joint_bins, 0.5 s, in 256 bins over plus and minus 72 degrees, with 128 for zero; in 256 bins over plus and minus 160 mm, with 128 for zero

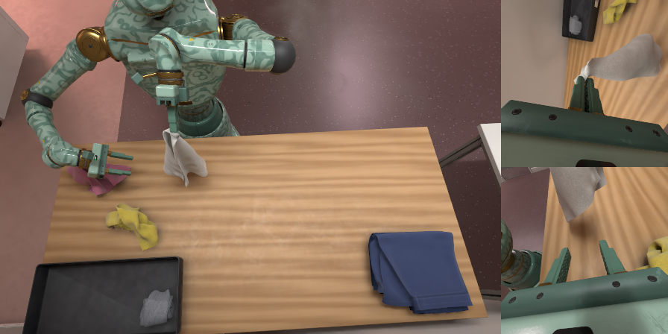R joints 48 61 -38 108 -86 77 -81, 465 -192 166, 5 84 -54, 100 -5 1, 49. L joints 129 24 -80 118 117 -114 33, 468 35 407, 70 -11 -71, -70 11 -70, 3. Torso joints 280. Base. Camera 882 211 1108, -36 3 -93, 10 99 0

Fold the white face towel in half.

124 126 131 129 133 124 128 114 117 137 141 130 125 134 102 0 128 128 128 128
